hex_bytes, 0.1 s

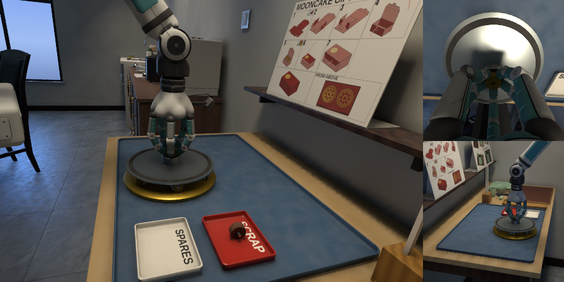R -86 249 613, 0 100 0, -52 0 -85, 26, tips 0 -21 146, 20 -6 147, 12 17 146, -13 17 147, -20 -7 147. Camera 342, 2 34 94, 100 -7 0

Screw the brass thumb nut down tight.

8048048027FE8009C2EE58007DD8158367F28268238308267DC82F8207CC7E781D
